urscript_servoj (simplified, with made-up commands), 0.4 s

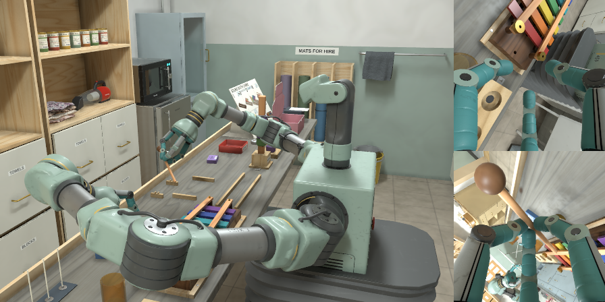R joints 89 53 -62 89 -102 87 13, 600 -229 195, 40 60 -69, -91 15 -39, 5, tips 0 -10 146, 13 7 147, -6 3 145. L joints 114 58 -102 84 -70 113 -107, 451 256 201, -24 -68 -70, -10 -70 71, 46, tips 0 31 146, 27 -16 146, -26 -16 147. Torso joints 252. Base. Camera -51 1041 665, 31 -90 -30, -95 -32 -1
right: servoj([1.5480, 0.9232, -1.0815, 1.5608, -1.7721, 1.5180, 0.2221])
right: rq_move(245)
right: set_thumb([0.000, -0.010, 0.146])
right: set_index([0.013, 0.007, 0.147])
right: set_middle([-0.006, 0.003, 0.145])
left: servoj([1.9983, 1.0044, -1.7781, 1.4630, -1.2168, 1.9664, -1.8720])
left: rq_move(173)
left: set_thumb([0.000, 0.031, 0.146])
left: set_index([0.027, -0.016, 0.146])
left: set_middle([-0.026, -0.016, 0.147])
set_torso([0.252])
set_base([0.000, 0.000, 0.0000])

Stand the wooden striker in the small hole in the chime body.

right: servoj([1.5380, 0.8403, -1.0236, 1.7787, -1.7275, 1.4243, 0.0391])
right: rq_move(255)
right: set_thumb([0.000, -0.008, 0.145])
right: set_index([0.008, 0.003, 0.144])
right: set_middle([-0.004, 0.004, 0.145])
left: servoj([1.9950, 1.0007, -1.7770, 1.4634, -1.2144, 1.9639, -1.8681])
left: set_index([0.026, -0.016, 0.146])
left: set_middle([-0.027, -0.016, 0.147])
set_base([0.000, 0.000, 0.0001])
